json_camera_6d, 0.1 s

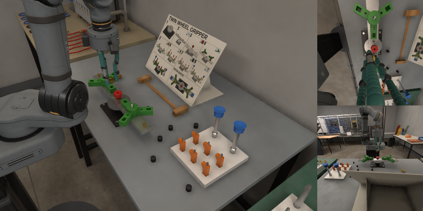R -184 -102 916, 0 77 64, 29 -61 74, 30. Base. Camera 1523, 0 -78 -63
{"arm": {"position": [-0.184, -0.102, 0.916], "rotation": [-0.956, -0.189, 0.224, 0.293, -0.608, 0.738], "gripper": 0.030}, "base": [0.000, 0.000, 0.000]}

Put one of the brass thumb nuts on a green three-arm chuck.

{"arm": {"position": [-0.137, -0.069, 0.886], "rotation": [-0.997, -0.040, 0.063, 0.074, -0.629, 0.774], "gripper": 0.018}, "base": [0.000, 0.000, 0.000]}
